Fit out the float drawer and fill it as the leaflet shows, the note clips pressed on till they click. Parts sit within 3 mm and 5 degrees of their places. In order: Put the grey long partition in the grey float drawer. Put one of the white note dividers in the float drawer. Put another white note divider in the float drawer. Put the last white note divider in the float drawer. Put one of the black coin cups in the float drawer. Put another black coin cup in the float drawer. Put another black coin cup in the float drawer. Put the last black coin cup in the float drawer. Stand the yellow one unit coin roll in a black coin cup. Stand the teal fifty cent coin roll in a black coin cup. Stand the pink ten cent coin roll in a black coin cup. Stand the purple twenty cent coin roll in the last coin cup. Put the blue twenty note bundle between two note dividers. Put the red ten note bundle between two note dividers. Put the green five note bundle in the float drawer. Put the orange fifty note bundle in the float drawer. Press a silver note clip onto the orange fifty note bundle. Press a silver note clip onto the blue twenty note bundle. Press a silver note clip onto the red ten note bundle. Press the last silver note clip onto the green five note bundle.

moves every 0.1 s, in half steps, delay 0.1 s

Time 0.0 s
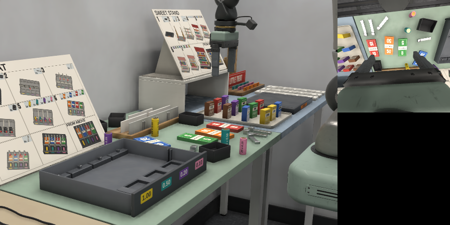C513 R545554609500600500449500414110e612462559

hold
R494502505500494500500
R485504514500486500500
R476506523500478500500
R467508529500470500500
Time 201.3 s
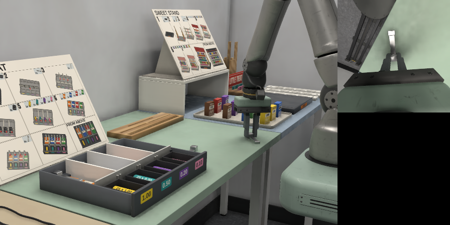C513 R570606616500600500401500484017e588471570

R488454493500494500500
R473434482500486500500
R453436467498484501500
R434450456497482499500
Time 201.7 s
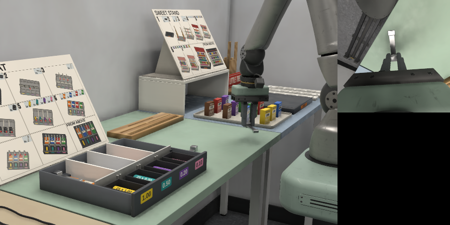C513 R566594613500600500403500477017e592467562

R422466449499482498500
R418478446500482500500
R418488444500482500500
R418494444498482501500
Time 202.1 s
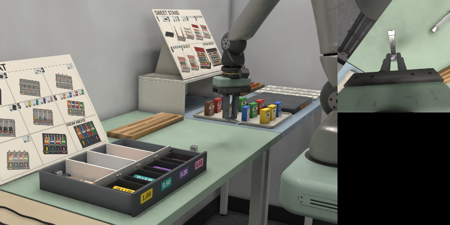C513 R549587602501600500407501464017e593465555

R418498444498482501500
R416498445501484502500
R415500443501482502500
R417500443498482501500
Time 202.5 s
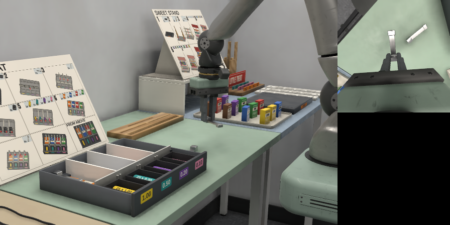C513 R530587589500600500413500451017e587467553

R418500444498482501500
R416500445500482500500
R415500443500482500500
R418500444500482500500
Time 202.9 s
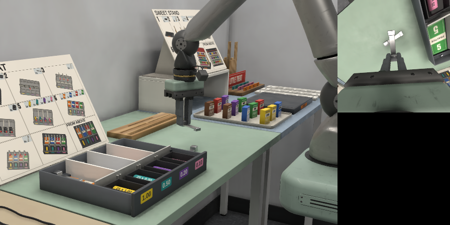C513 R511587576501600500420501439017e577470552

R418500444499482503500
R418500444499484503500
R417500443500484500500
R415500443500482500500
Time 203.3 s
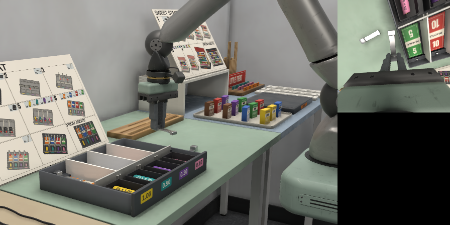C513 R492587564500600500429500429017e566475550

R416502445500482500500
R418504444501482502500
R418506444499482503500
R418510446498482501500
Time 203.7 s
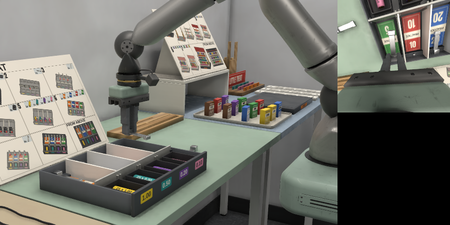C513 R474587551501600500440500420017e554483547

R428518453500484500500
R443526461501486502500
R467532478
R490536494
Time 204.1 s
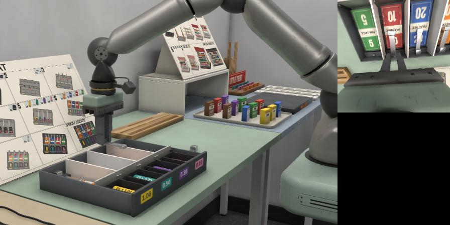C513 R459592541500600500449500414017e542494543

R500530500
R501522502
hold
R500502500
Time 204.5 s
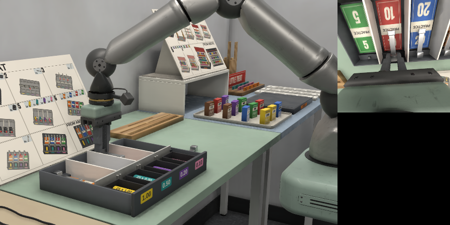C513 R459598541500600500449500414017e539497543

R500500500
hold
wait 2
R496502502
R493506503
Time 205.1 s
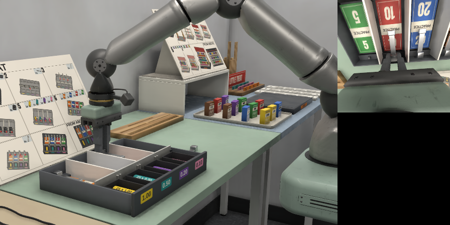C513 R459598541500600500449500414017e539497543

R495510504
R501512502
R500512500
R500512500
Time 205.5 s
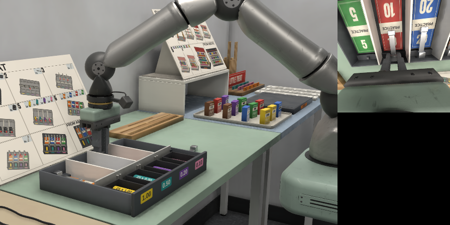C513 R458600541500600500449500414017e538499543

R500512500
R502512499
hold
hold
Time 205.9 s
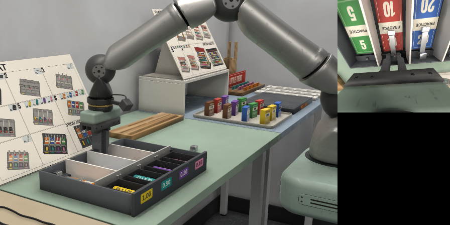C513 R458602542500600500449500414017e537499543

hold
R500504500
R500498500
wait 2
R500496500500500500514
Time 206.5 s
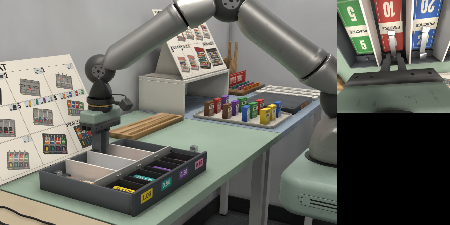C513 R458602542500600500449500414017e537499543

R500496500500500500511
hold
hold
hold
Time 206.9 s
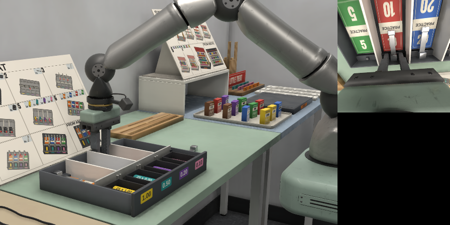C513 R458601542500600500449500414028e538499543

hold
R500488500
R500476500
R502466499
R503464501499502498500
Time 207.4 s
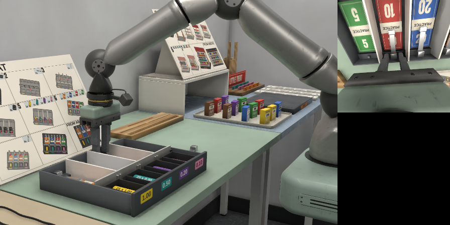C513 R458597542500600500449500414028e538498543

R515466508499514498500
R531472518500526500500e531468509
R545478525500532500500
R550486529500534500500
